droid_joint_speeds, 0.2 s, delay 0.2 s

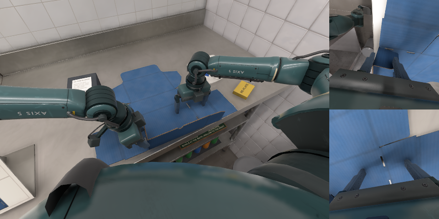R joints 61 60 -79 103 -107 79 -132, 431 -297 15, 1 0 -100, -7 -100 0, 110. L joints 93 14 -112 109 -96 49 4, 347 -65 66, 0 -33 -94, 100 -4 1, 50. Torso joints 486. Base. Head -24 51. Camera 97 -30 508, 57 -26 -78, -41 -91 0

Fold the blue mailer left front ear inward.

[0.00, 0.00, 0.00, 0.00, 0.00, 0.00, -0.01, 0.00, 0.08, 0.06, 0.12, -0.43, 0.44, 0.38, -2.03, 0.54, 0.000, 0.000, 0.000, 0.00, 0.00, 0.00]
